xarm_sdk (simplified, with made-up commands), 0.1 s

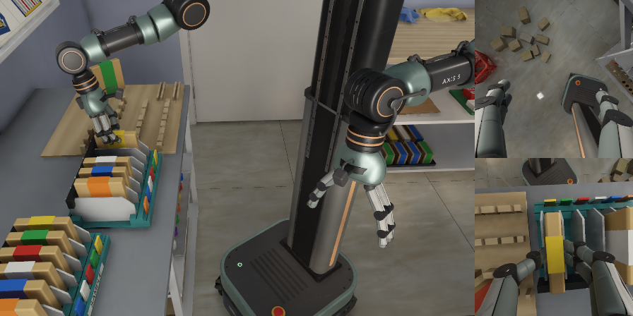R 435 -317 126, -18 19 -96, 55 83 6, 17, tips 0 -16 145, 12 18 146, -12 18 146. L 204 308 222, 16 16 -98, 21 -97 -12, 126, tips 0 75 145, 12 -74 147, -12 -74 147. Base. Camera 621 559 741, -43 -63 -65, -82 57 0
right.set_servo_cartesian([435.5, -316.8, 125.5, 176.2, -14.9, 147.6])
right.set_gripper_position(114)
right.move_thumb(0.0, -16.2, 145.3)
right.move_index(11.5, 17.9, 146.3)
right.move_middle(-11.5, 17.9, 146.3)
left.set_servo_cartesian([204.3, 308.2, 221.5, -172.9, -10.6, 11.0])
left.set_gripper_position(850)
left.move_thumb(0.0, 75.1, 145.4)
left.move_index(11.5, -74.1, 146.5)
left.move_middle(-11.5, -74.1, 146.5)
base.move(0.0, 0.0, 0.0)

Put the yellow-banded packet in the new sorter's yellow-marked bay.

right.set_servo_cartesian([435.1, -317.0, 125.6, 176.2, -14.9, 147.6])
right.set_gripper_position(139)
right.move_thumb(0.0, -18.5, 145.4)
right.move_index(11.5, 20.3, 146.3)
right.move_middle(-11.5, 20.3, 146.3)
